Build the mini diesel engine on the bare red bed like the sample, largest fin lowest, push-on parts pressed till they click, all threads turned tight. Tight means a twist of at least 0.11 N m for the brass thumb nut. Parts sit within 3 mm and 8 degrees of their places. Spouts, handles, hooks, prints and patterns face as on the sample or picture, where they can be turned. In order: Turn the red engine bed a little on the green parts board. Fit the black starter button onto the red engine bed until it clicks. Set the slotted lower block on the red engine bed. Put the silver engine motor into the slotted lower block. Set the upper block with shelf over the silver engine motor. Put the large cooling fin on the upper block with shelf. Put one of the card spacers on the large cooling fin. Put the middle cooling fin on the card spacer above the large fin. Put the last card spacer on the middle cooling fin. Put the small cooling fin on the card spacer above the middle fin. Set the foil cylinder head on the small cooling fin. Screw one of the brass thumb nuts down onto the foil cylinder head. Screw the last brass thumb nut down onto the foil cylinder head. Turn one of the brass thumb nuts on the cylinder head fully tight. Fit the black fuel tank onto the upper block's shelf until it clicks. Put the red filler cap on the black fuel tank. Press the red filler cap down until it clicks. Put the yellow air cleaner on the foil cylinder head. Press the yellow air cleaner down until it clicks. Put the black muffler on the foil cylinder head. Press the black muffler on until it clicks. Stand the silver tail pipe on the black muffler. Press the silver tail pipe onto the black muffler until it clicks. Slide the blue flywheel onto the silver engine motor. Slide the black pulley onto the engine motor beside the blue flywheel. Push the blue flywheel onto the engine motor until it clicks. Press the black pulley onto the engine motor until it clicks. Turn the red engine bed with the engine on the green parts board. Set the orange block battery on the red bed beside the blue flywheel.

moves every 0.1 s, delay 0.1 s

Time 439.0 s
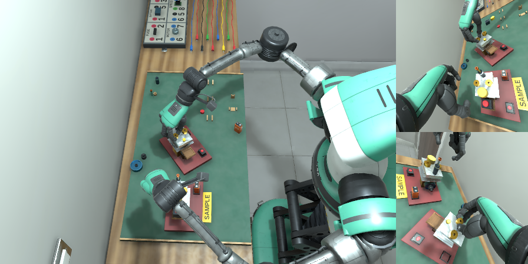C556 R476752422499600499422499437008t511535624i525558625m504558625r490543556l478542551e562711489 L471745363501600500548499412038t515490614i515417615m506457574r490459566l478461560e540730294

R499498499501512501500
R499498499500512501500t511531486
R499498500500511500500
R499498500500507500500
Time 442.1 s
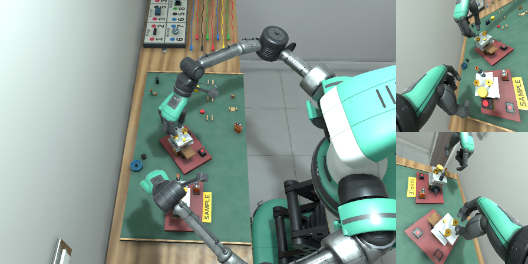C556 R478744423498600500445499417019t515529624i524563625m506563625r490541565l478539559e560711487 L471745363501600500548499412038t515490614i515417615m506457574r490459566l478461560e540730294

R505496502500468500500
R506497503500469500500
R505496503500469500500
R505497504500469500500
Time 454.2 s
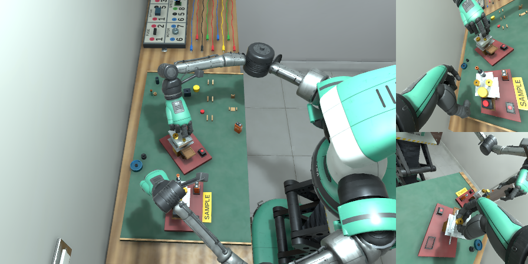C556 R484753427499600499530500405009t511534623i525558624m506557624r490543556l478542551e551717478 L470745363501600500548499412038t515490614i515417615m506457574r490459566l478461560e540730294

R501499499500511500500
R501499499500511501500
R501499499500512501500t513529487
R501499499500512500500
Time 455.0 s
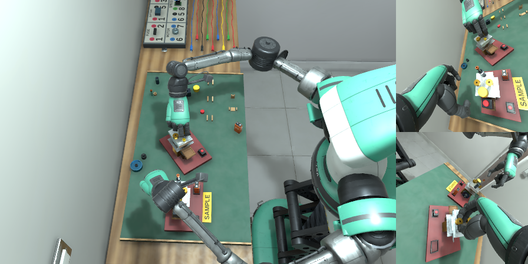C556 R483753427498600500503500400008t510534623i524559625m506556624r490543556l478542551e555718484 L470746363501600500548499412038t515490614i515417615m506457574r490459566l478461560e540730294

hold
R502499500t515529487i496482492
hold
hold
hold
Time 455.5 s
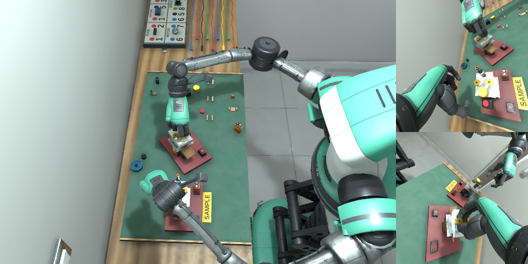C556 R483753427498600499503499400009t511534623i523560625m507556624r490543556l478542551e555718483 L470746362501600500548499412038t515490614i515417615m506457574r490459566l478461560e540730294

R503499500500497500500t509518494i499489496m499494497
R504498500500492500500t501503499i500498499m500499499
R504499500500479500500t500499500i500501500m500501500
R503499500500466500500t500499500m501502500
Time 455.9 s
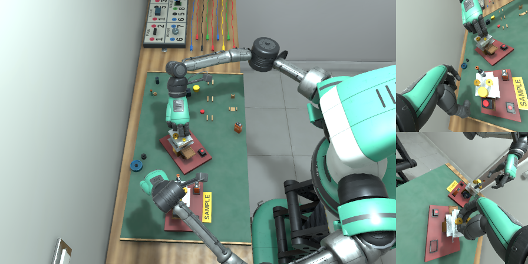C556 R483753427498600499511499401011t511533623i523561625m506557624r490543556l478542551e553718481 L470746363501600500548499412038t515490614i515417615m506457574r490459566l478461560e540730294

R503499499501458500500t501499500i500502500m500501500
R502499499501459500500t501499500i500502500m500502500e476494461
R501499500500473499500t500499499i500502500m500501499
Ri500501500m500501499
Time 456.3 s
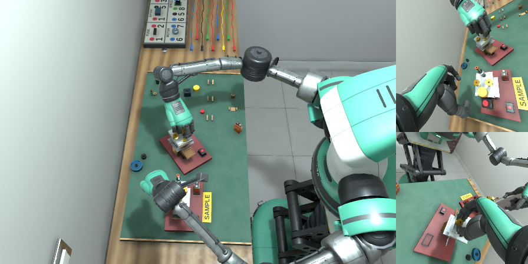C556 R484753427498600499561500421017t511529624i523563625m507560625r490543556l478542551e544717467 L471746363501600500548499412038t515490614i515417615m506457574r490459566l478461560e540730294

hold
R501500500501500501500
Rt504505500i501497499r500497509l501497508
Rt505512498i500494498m499496499r500498507l501498506
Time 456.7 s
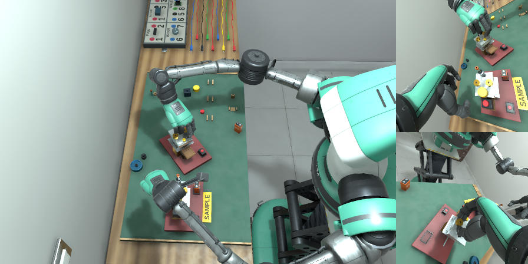C556 R484753427498600499564500423018t511529623i523564625m507560624r490543556l478542551e544717467 L471745363501600500548499412038t515490614i515417615m506457574r490459566l478461560e540730294

Rt505513497i500493498r500500502l500500501
Rt504514497m499495499r500500497l501501498
Rt504516495i499494498m500495498r500500497l501501498
Rt504519493i499492497m500494497r500501497l500501498
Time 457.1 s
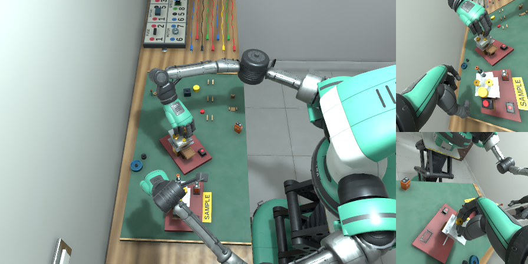C556 R484753427498600499564500423012t513532623i524560624m506558624r490541560l479540555e544717467 L470746363501600500548499412038t515490614i515417615m506457574r490459566l478461560e540730294

Rt504522492i498491497m500493497r500501497
Rt505524490i498490496m500491496l500500498
R501499500500501500500t506526489i498488496m499490495r500501498l500501498
hold
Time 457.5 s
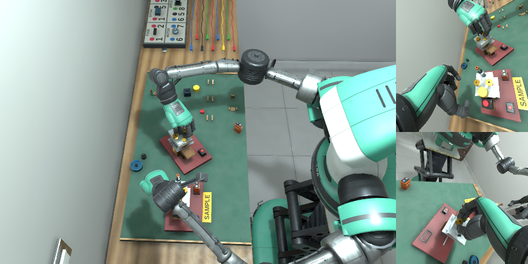C556 R484753427498600499564500423011t512533623i523560624m506558623r490542557l478541552e544717467 L470746363501600500548499412038t515490614i515417615m506457574r490459566l478461560e540730294

Rt506528488i498486495m499487494
R502499499500502500500t506527489i497485495m500488495
R502499499500503500500
R502499500500506500500
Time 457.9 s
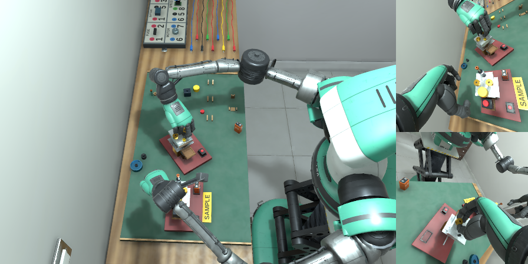C556 R484753427498600499562500421010t512533623i523559625m505556624r490543556l478542551e544717467 L470746363501600500548499412038t515490614i515417615m506457574r490459566l478461560e540730294

R502500500500509500500
R502500500500512500500
R501500500500512500500t508529488
R501500500500511500500
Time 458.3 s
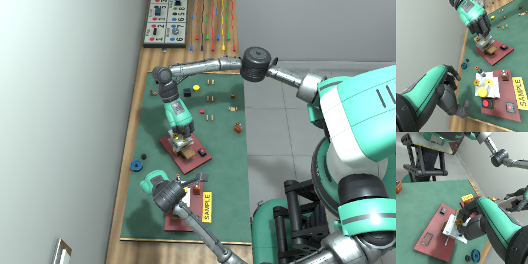C556 R484753427498600499550500413009t510533623i523558625m505557624r490543556l478542551e546718471 L470745363501600500548499412038t515490614i515417615m506457574r490459566l478461560e540730294

R501499500500511500500
R501500500500512500500
R501500500500511500500
R501499500500507500500t512528488i498487494m500488494
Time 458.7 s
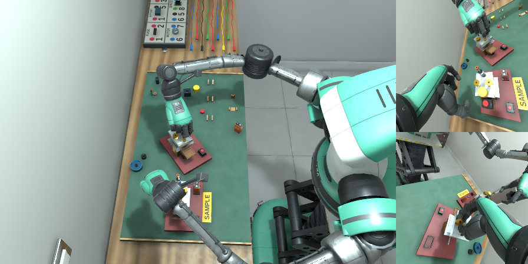C556 R484753427498600499536500407008t508534622i523558625m505557624r490543556l478542551e549718476 L470745363501600500548499412038t515490614i515417615m506457574r490459566l478461560e540730294

hold
hold
hold
R502499500500501500500t514527488
R502499500500502500500
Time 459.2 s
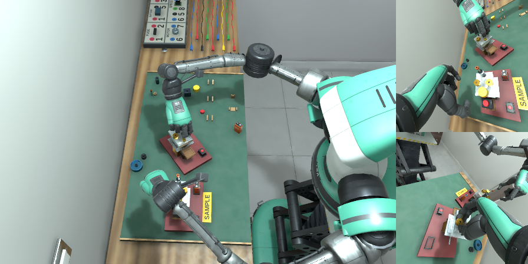C556 R484753427498600499533500406008t508534622i524558624m506557624r490543556l478542551e550719476 L470746363501600500548499412038t515490614i515417615m506457574r490459566l478461560e540730294

R502499500500502500500e502496503
R502499500500503500500
Rt515528488i496486494m500488493
R502499500500503500500
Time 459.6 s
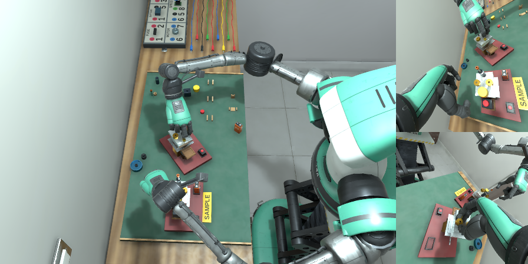C556 R484753427498600499530499405009t509534623i524558624m506557624r490543556l478542551e550718477 L470746363501600500548499412038t515490614i515417615m506457574r490459566l478461560e540730294

hold
hold
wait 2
R502499500t508515495i499492497m499494497
R501499500t500499500i500499500m500499500
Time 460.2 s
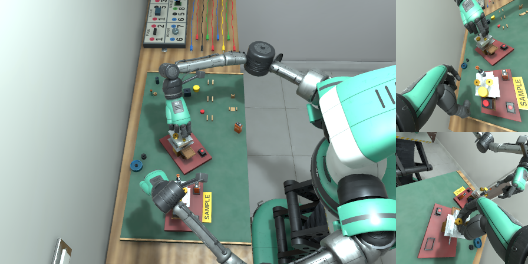C556 R483753427498600499529499404009t510534623i522559625m507556623r490543556l478542551e550718477 L470746362501600500548499412038t515490614i515417615m506457574r490459566l478461560e540730294

R500498500i500501500m500501500
R499498500t500499500i500502500m500503500
R498497500m500502500
R499495500
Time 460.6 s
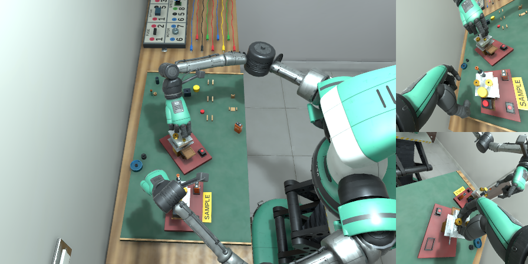C556 R483753427498600499528499404014t510531623i522562625m507558623r490543556l478542551e550718477 L471745363501600500548499412038t515490614i515417615m506457574r490459566l478461560e540730294

R500492500
R501490500
R501490500t501499500m500502500r500499501l500499501
R501492500t503499501i501499500m500503501r500498504
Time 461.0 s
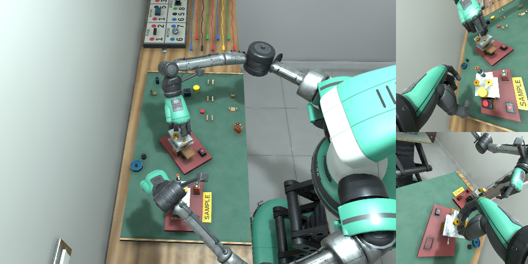C556 R483749427498600499529499404014t510532623i522562625m507559624r490543556l478542551e550716476 L471745363501600500548499412038t515490614i515417615m506457574r490459566l478461560e540730294

R501495500t504499501i501500500m500503501r500499504l500499503
Rm499502501r500497504l501498506
Rt502500501m499502501r500499506l501499504
Ri500501501
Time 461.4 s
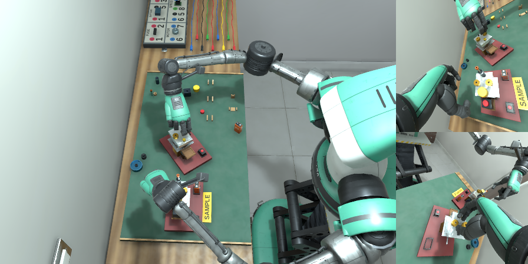C556 R483748427498600499529499404016t514531624i523562625m507562625r490540561l478540556e550716476 L471745363501600500548499412038t515490614i515417615m506457574r490459566l478461560e540730294

Rt501497500i500504500m500504500l500500502
R502499501m500503500
R503498501r500500501
R503498501
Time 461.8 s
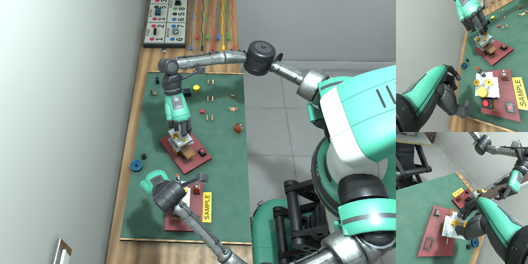C556 R484748427498600499529499404022t515528624i523565625m506565625r490540565l478540558e550716477 L471745362501600500548499412038t515490614i515417615m506457574r490459566l478461560e540730294

Rl501500501
hold
hold
Rl500499500
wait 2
R501505500
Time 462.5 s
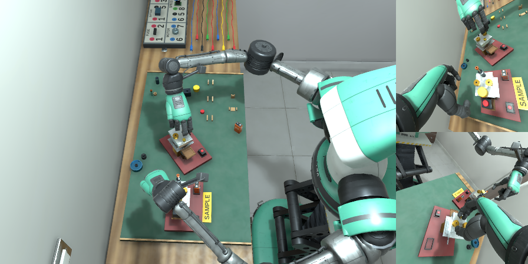C556 R484747427498600499529499404023t515528624i523566625m506565625r490540566l479539559e550716477 L471745363501600500548499412038t515490614i515417615m506457574r490459566l478461560e540730294

R501510500
R500513500
R500512500
R500507500501500500500
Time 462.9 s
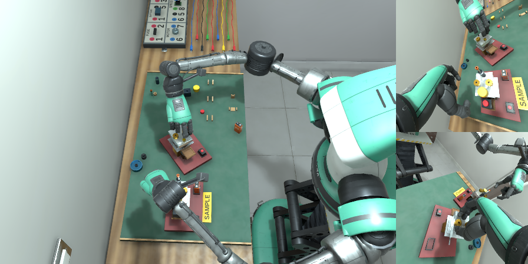C556 R484752427498600499529499404023t515528624i523566625m506565625r490540566l479539559e551718478 L471745363501600500548499412038t515490614i515417615m506457574r490459566l478461560e540730294

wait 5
Rt501504499m500498499r500500499
Rt500501500m500498500r500501500
Ri500501500m500499500
Rt500503500i500499500m500499500r500500498l500501499
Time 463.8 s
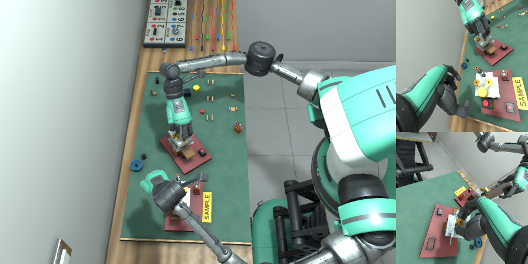C556 R484753427498600500529500404021t515529624i523566625m506564625r490541566l479539559e550718478 L471745363501600500548499412038t515490614i515417615m506457574r490459566l478461560e540730294

Rt501504499m500499499r500500497l501500497
Rt501504499i500498500l501500497
Rt500504499m500498500r500500497l501500497
R501500499m500499500r500500497
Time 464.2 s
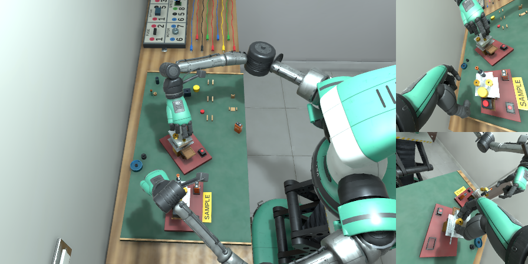C556 R484753427498600500529500404018t515531624i523564625m506563624r490540563l479539556e550718478 L471745363501600500548499412038t515490614i515417615m506457574r490459566l478461560e540730294

Rl500501498
Ri500499500m500499500r500501498
Rl500501499
hold
R500500499
R499500499499499500500t500501500i500501500m500502500r500500502l500500502
R499500499499498500500t500498501i500502501m500504501l500500503
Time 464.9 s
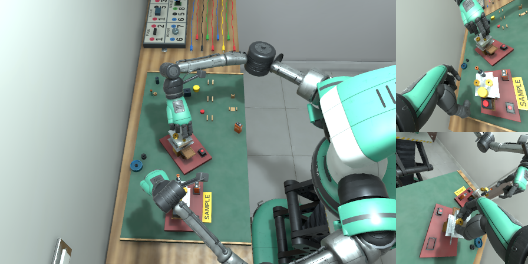C556 R484753427498600500529500404017t515531624i523563625m506561624r491541560l479540554e550718477 L471745363501600500548499412038t515490614i515417615m506457574r490459566l478461560e540730294

R499500500500497500500t500497501l500499503
R499500500500492500500r499500502l500500503
R500500500500485500500m500501500l500500502
R500500500500480500500r500500502l500500502e487496480
